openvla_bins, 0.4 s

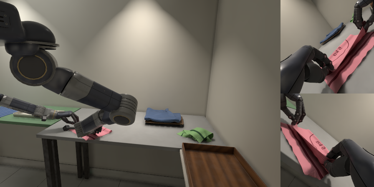R -291 245 970, -1 74 67, 2 -67 74, 0, tips 14 50 120, 17 59 126, 4 54 124, -13 52 121, -28 54 109. L -455 216 1091, 50 78 36, -79 59 -17, 0, tips 13 -54 118, 25 -50 123, 4 -60 126, -13 -51 122, -27 -53 109. Base. Camera 1259, 2 -98 -21

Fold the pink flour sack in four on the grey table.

128 132 129 99 125 128 0 128 128 128 128 128 128 128 128 128 128 128 128 128 128 128 127 132 128 119 126 152 0 128 128 128 128 128 128 128 128 128 128 128 128 128 128 128 128 128 128
